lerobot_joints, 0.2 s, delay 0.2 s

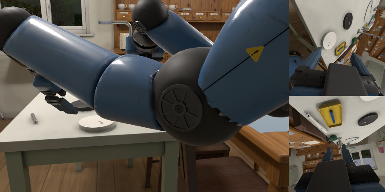R joints -17 21 106 -53 -102 -127, 591 -243 159, 41 -69 -60, 86 50 0, 32. L joints -9 39 68 48 -87 26, 675 -49 124, 14 -77 -62, 11 -61 79, 94. Torso joints 645. Camera 287 417 266, 39 -88 -26, -91 -41 0
{"right_j1.pos": -16.8, "right_j2.pos": 20.5, "right_j3.pos": 106.1, "right_j4.pos": -53.0, "right_j5.pos": -101.8, "right_j6.pos": -126.9, "right_grip.pos": 34, "left_j1.pos": -9.3, "left_j2.pos": 39.2, "left_j3.pos": 68.4, "left_j4.pos": 47.9, "left_j5.pos": -86.5, "left_j6.pos": 25.8, "left_grip.pos": 100, "t1.pos": 645.3}

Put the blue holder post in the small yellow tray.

{"done": true}
